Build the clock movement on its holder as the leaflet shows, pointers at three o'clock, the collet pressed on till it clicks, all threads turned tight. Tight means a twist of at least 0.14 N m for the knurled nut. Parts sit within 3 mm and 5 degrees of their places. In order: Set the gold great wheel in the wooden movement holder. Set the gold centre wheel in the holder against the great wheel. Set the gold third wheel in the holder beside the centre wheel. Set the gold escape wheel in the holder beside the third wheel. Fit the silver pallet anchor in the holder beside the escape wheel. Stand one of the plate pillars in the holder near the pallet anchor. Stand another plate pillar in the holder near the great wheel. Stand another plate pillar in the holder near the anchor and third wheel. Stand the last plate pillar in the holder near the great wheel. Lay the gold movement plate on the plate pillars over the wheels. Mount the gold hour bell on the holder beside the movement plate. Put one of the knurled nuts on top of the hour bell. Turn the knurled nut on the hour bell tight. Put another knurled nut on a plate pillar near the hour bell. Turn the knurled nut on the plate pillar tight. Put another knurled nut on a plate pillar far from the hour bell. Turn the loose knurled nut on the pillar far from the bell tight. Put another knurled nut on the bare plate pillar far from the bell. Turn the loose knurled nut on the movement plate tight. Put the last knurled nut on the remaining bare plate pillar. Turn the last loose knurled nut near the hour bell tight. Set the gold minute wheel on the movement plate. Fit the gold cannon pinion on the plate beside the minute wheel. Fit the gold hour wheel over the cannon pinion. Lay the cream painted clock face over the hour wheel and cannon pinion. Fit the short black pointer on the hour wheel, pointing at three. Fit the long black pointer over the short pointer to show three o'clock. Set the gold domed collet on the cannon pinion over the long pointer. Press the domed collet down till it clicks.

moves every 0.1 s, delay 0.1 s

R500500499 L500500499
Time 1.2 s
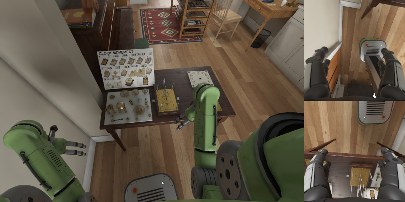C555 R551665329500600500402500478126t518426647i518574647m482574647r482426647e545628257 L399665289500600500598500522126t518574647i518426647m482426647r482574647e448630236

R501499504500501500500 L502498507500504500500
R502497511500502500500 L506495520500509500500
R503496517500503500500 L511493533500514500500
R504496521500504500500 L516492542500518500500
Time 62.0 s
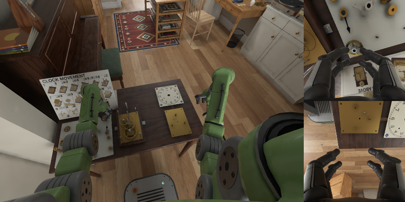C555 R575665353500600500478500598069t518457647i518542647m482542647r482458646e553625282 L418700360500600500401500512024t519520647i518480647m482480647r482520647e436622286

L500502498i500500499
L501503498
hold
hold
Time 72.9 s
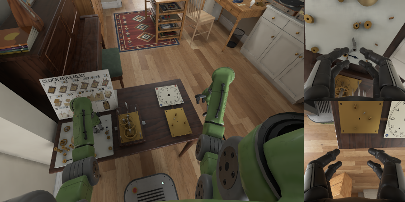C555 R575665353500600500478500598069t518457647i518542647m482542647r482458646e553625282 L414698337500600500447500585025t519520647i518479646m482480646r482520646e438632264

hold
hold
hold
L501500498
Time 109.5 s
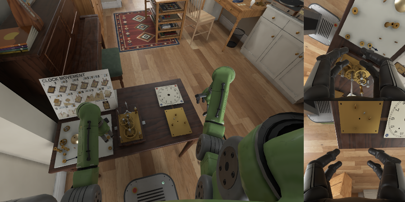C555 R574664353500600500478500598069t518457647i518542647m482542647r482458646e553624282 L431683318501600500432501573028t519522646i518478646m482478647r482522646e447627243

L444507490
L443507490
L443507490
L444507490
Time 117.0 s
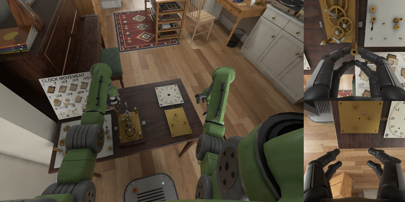C555 R574664352500600500478500598069t518457647i518542647m482542647r482458646e552624282 L441670365499600500402499479009t519511646i518487646m482496646r482507646e445608287

L499508498
hold
L499499499
hold
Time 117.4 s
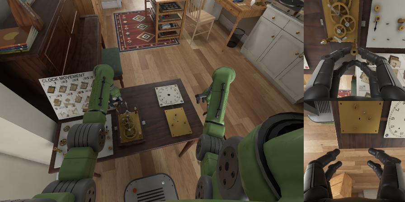C555 R575664352500600500478500598069t518457647i518542647m482542647r482458646e553624282 L442672365500600500403500477009t519511646i518487646m482496646r482507646e446609288

hold
L499499499
L497500498
L497501498
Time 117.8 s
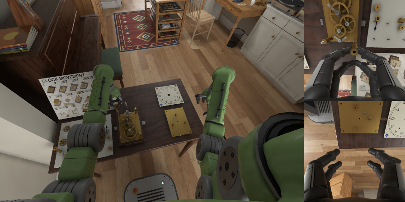C555 R574664352500600500478500598069t518457647i518542647m482542647r482458646e553624282 L442673366500600500403500477009t519511646i518487646m482496646r482507646e446609288

L499502498
L500502499
L500502499
L499502499
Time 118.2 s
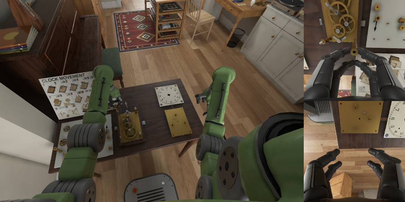C555 R575664352500600500478500598069t518457647i518542647m482542647r482458646e553624282 L441674365500600500403500477009t519511646i518487646m482496646r482507646e445610288

L499502499
L499501499
hold
hold
L500499498
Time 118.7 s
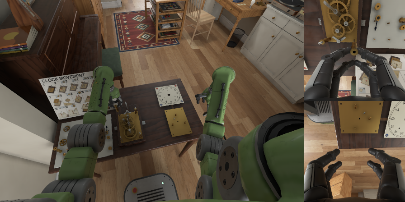C555 R575664352500600500478500598069t518457647i518542647m482542647r482458646e553624282 L441675365500600500403500477009t519511646i518487646m482496646r482507646e445610288

hold
L500501499
L500503499
L499508499
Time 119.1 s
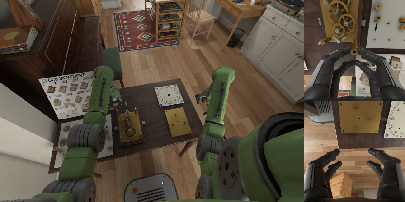C555 R575664352500600500478500598069t518457647i518542647m482542647r482458646e553624282 L441675366500600500403500477009t519511646i518487646m482496646r482507646e445610288

L499513498
L499517498
L500518499
L500518499
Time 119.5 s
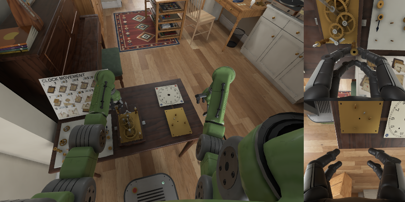C555 R575664352500600500478500598069t518457647i518542647m482542647r482458646e553624282 L441682365500600500403500477009t519511646i518487646m482496646r482507646e445612288

L500518499
L499518499
L499518498
L500514498
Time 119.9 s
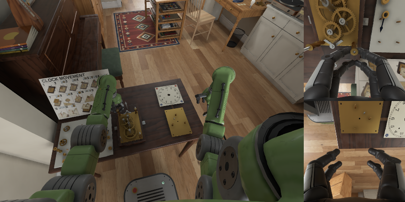C555 R575664352500600500478500598069t518457647i518542647m482542647r482458646e553624282 L441690366500600500403500477008t519511646i518487646m482496646r482507646e445614289

L500508499
L500503499
hold
hold
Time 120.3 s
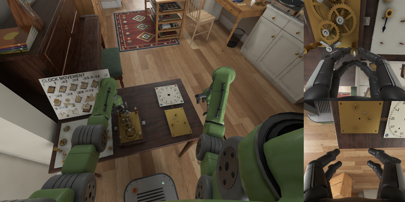C555 R575664352500600500478500598069t518457647i518542647m482542647r482458646e553624282 L441694365500600500403500477008t519511646i518487646m482496646r482507646e445616289

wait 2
L499500498
hold
L499500498
hold
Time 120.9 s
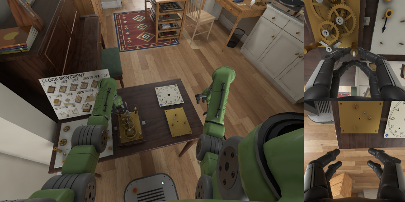C555 R575664352500600500478500598069t518457647i518542647m482542647r482458646e553624282 L441694365500600500403500477008t519511646i518487646m482496646r482507646e445616289

hold
Lt500493497i500510497m500509496r500491496
Lt501500500i500501500m500501500r500499500
Lt500501500i500499500m500499500r500501500
Lt500502500i500499500m500499500r500501500
L499499499i500499499m500498499r500502499
L500496499t500503500i500498500m500498500r500502500
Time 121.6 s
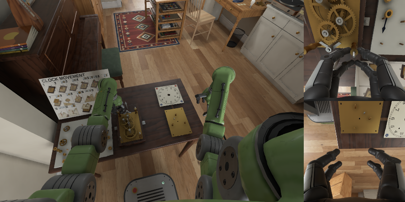C555 R575664352500600500478500598069t518457647i518542647m482542647r482458646e553624282 L441694365500600500403500477013t519514647i518485647m482494646r482509646e445616289

L500485499t500508500i500491500m500487500r500511500
L500473499i500490500m500486500r500512500
L499465499t499505500i500493500m500488500r500510500
L497466497i500499500
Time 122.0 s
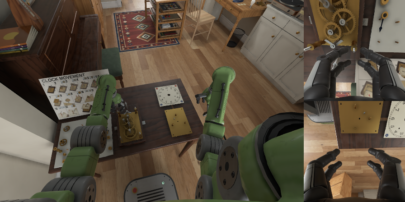C555 R575664352500600500478500598069t518457647i518542647m482542647r482458646e553624282 L441686365500600501403500477029t519521647i518477646m482482646r482519646e445615288

L484480488499498500500i500502500
L470496479499496500500
L459505471500495500500
L453506467500495500500
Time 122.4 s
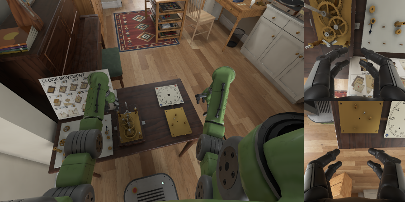C555 R574664352500600500478500598069t518457647i518542647m482542647r482458646e552624282 L432680359500600500404500473029t518522647i518477646m482478646r482522646e443613283

L451507466499495500500e485512477
L452506466499495500500e486511479
L453506467500494500500e487509480
L452506467500494500500e487507482
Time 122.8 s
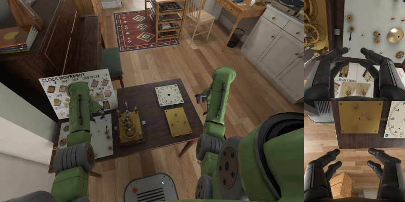C555 R575663353500600500478500598069t518457647i518542647m482542647r482458646e553624282 L412682345500600500406500466029t518522647i518478646m482478646r482522646e437618273

L452507466499494501500
L452506466499495501500
L452506467500495501500
L453507467500494501500
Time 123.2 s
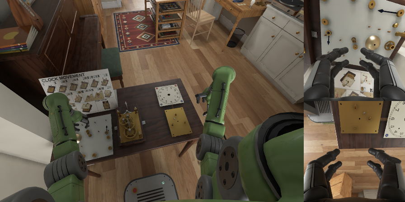C555 R575663353500600500478500598069t518457647i518542647m482542647r482458646e553624282 L391685331500600500409500458029t518522647i518478646m482478646r482522646e431621265

L453507466500494501500
L453506466500494500500
L453506467499494500500
L454505468499495501500
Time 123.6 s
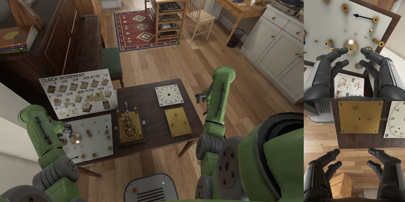C555 R575663353500600500478500598069t518457647i518542647m482542647r482458646e553624282 L371688317501600501413501450029t518522647i518478646m482478646r482522646e425622261

L461505472500496501500
L471504479500497501500
L485507488
L496509496500499501500
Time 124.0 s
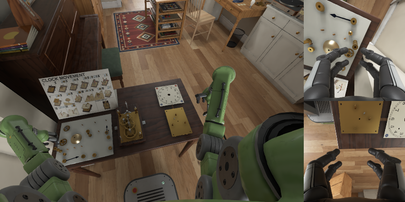C555 R575663353500600500478500598069t518457647i518542647m482542647r482458646e553624282 L356691306501600500416501446029t518522647i518478646m482478646r482522646e417622259

hold
L501501500
L501499500500500501500
hold
